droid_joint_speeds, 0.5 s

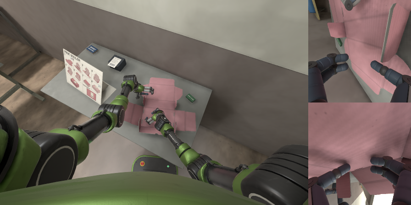R joints -36 0 67 -45 -28 -68, 474 77 8, 24 57 -78, -88 47 7, 41, tips 0 -28 128, 12 30 127, -12 30 130. L joints -1 29 41 12 -61 -96, 639 85 74, 9 -77 -63, 14 63 -76, 46, tips 0 32 130, 12 -31 130, -12 -31 130. Torso joints 784. Base. Camera 95 6 971, 46 4 -89, 9 -100 0

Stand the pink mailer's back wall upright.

[0.00, 0.00, 0.00, 0.00, 0.00, 0.00, 0.65, 0.000, 0.000, 0.000, 0.000, 0.000, 0.000, 0.000, 0.000, 0.000, 0.00, 0.01, -0.05, 0.00, 0.03, -0.01, 0.64, 0.000, 0.000, 0.000, 0.000, 0.000, 0.000, 0.000, 0.000, 0.000, 0.000, 0.000, 0.000, 0.000]
